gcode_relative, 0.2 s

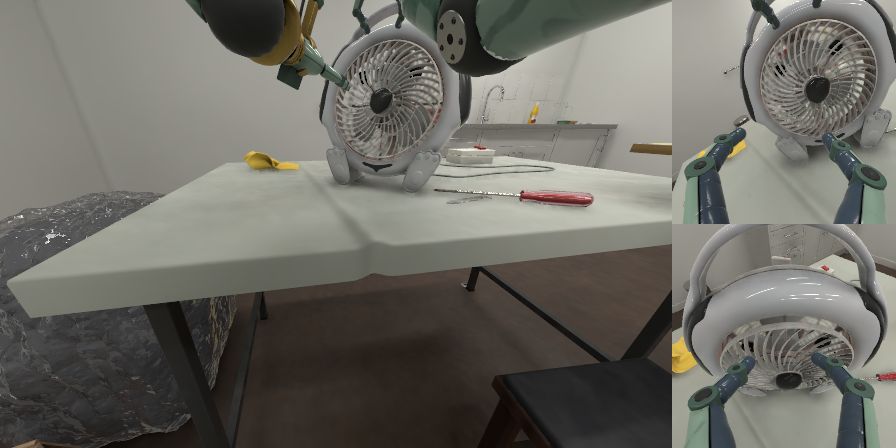R 604 -185 1042, 65 -49 -58, -60 -80 1, 44, tips 0 -28 97, 0 26 97. L 536 -75 951, 84 -53 -12, -52 -74 -42, 59, tips 0 36 97, 0 -35 97. Head -10 23. Camera 132 -17 878, 90 -17 -39, -18 -98 0

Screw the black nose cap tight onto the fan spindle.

T1 G91 G1 X-13.7 Y8.6 Z-25.3 A-1.7 B-2.6 C0.1 S63.9
T2 G91 G1 X-10.6 Y36.9 Z6.9 A-5.8 B3.5 C3.2 S60.0
